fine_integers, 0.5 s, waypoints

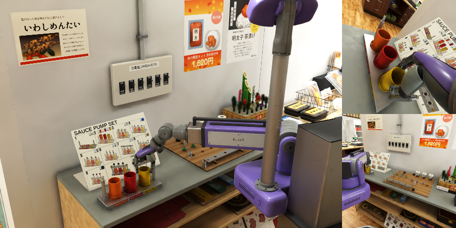R 414 521 99, 0 -1 -100, 51 86 0, 48, tips 16 15 122, 24 77 123, 7 78 123, -8 29 64, -17 31 56. Base. Camera -939 933 925, 86 -35 -36, -38 -92 0
41391,52106,9942,8304,30271,-85,4796,1585,1475,12220,2421,7726,12311,654,7816,12340,-791,2877,6436,-1678,3092,5643,0,0,0

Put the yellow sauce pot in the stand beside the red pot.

41443,52066,9939,8306,30268,-68,4974,1591,1371,12221,2420,7840,12307,655,7922,12340,-886,2877,6439,-1677,3092,5544,12,-11,1
